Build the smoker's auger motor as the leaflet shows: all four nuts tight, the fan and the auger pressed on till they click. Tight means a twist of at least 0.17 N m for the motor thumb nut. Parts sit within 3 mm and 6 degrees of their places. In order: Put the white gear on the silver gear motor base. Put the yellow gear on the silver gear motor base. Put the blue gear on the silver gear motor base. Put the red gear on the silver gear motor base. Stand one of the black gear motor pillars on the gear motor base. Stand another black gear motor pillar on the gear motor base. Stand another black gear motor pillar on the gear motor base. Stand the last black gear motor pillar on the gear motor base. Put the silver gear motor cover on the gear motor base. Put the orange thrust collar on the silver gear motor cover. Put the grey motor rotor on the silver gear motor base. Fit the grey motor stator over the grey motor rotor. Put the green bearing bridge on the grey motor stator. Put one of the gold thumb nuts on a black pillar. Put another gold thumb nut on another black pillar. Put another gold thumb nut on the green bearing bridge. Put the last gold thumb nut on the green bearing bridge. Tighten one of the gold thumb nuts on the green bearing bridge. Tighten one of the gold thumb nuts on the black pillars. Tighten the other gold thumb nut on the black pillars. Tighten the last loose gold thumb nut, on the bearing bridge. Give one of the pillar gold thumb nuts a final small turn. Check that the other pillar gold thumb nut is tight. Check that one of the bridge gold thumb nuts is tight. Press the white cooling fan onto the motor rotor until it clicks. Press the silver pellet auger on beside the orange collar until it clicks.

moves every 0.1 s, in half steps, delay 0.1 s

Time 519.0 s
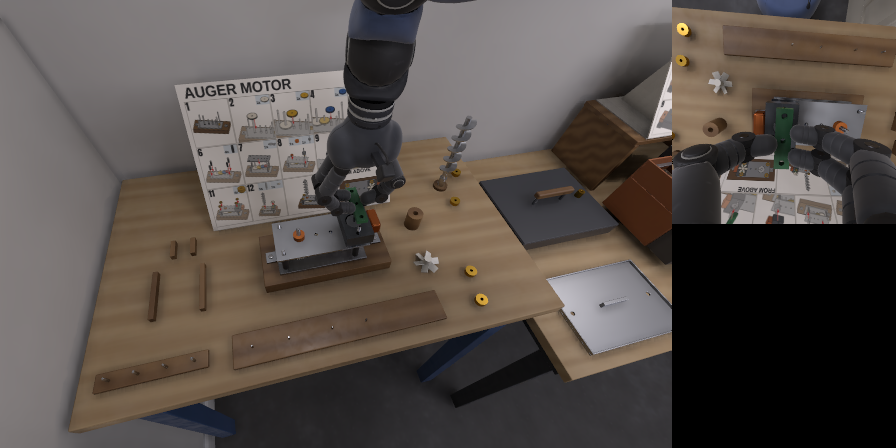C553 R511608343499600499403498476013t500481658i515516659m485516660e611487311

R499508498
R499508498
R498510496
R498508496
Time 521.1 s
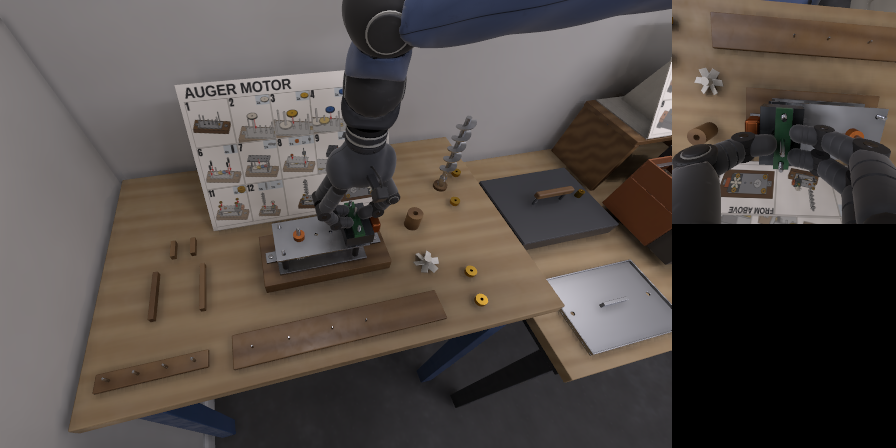C553 R511619343499600498403498476013t500480659i515515660m485515660e610494313

hold
Rt500502499i500499499m500498499
R500494496t500501500i500499500m500499500
Rt500499500i500501500m500501500
R499492498t500498500i500502500m500502500
R499476498t500496500i500504500m500504500
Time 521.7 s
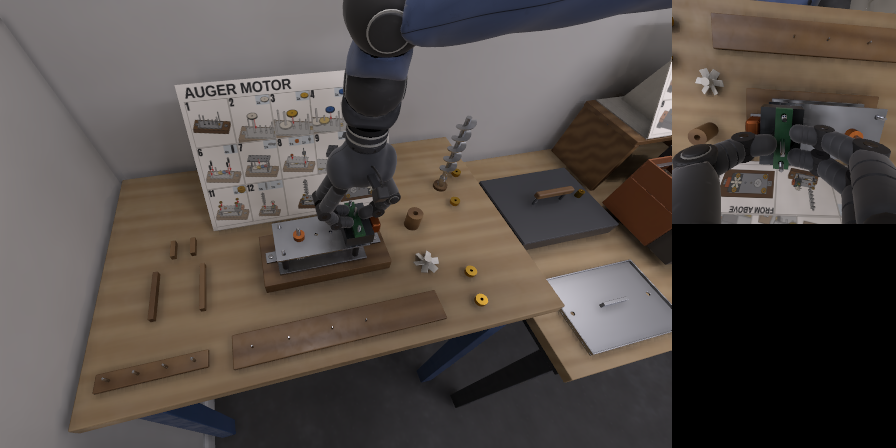C553 R511618343498600499403498476013t500480659i515515660m485515660e610493313

R505456496t500495500i500507500m500508500
R541446488502498499500
R581452481502496499500i500505500
R612480476500494500500e604488488
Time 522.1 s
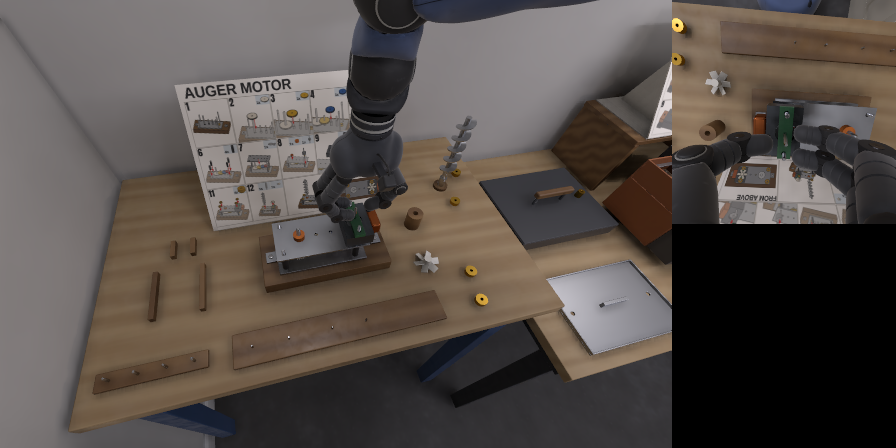C553 R515611342499600499403499475024t500475659i515521660m485522660e615489312

R624514474499492498500e606504487
R625536476499490498500e610518485
R622546478499488498500e604526483
R617554478501490497500
